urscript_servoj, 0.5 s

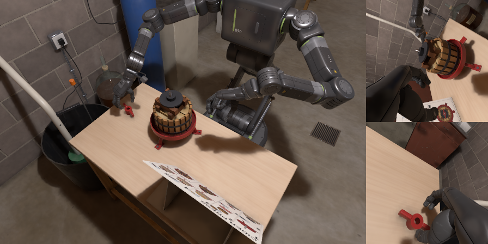R joints 68 50 -74 80 45 -58 54, 614 -346 71, 0 0 -100, 97 -26 0, 52, tips 15 13 125, 23 80 125, 6 81 125, -10 40 66, -22 39 60. L joints 66 48 -50 103 85 -61 -49, 540 143 253, 49 -7 -87, -6 99 -12, 51, tips 15 -14 124, 24 -80 125, 6 -80 125, -10 -40 66, -22 -39 60. Torso joints 265. Base. Camera 1081 420 949, -48 -41 -78, -61 79 -3
servoj([1.1891, 0.8665, -1.2986, 1.3891, 0.7935, -1.0088, 0.9413]) # right
rq_move(116) # right
set_thumb([0.015, 0.013, 0.125]) # right
set_index([0.023, 0.080, 0.125]) # right
set_middle([0.006, 0.081, 0.125]) # right
set_ring([-0.010, 0.040, 0.066]) # right
set_little([-0.022, 0.039, 0.060]) # right
servoj([1.1605, 0.8301, -0.8730, 1.8035, 1.4800, -1.0665, -0.8541]) # left
rq_move(120) # left
set_thumb([0.015, -0.014, 0.124]) # left
set_index([0.024, -0.080, 0.125]) # left
set_middle([0.006, -0.080, 0.125]) # left
set_ring([-0.010, -0.040, 0.066]) # left
set_little([-0.022, -0.039, 0.060]) # left
set_torso([0.265])
set_base([0.000, 0.000, 0.0000])

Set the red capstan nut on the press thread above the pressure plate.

servoj([1.1235, 0.8312, -1.3049, 1.3271, 0.7420, -0.9352, 0.9647]) # right
rq_move(143) # right
set_thumb([0.015, 0.019, 0.125]) # right
set_index([0.023, 0.075, 0.125]) # right
set_middle([0.006, 0.074, 0.125]) # right
set_little([-0.021, 0.039, 0.060]) # right
set_thumb([0.015, -0.013, 0.124]) # left
set_index([0.024, -0.080, 0.126]) # left
set_little([-0.021, -0.039, 0.060]) # left
